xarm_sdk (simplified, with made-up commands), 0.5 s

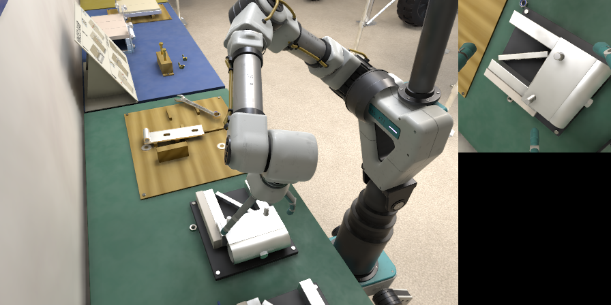R 464 44 125, 2 -44 -90, -5 90 -44, 175, tips 0 -96 199, 84 48 200, -83 48 200. Base. Camera 658 509 730, -21 -72 -66, -96 28 0
arm.set_servo_cartesian([464.0, 44.4, 125.3, -153.8, -0.2, -176.7])
arm.set_gripper_position(850)
arm.move_thumb(0.0, -96.0, 199.4)
arm.move_index(83.7, 48.1, 199.6)
arm.move_middle(-83.0, 47.8, 199.6)
base.move(0.0, 0.0, 0.0)

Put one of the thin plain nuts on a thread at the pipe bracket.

arm.set_servo_cartesian([502.6, 30.1, 125.3, -158.8, -0.5, -165.5])
arm.move_thumb(0.0, -95.8, 200.0)
arm.move_index(83.5, 48.2, 199.7)
arm.move_middle(-83.1, 48.2, 199.4)
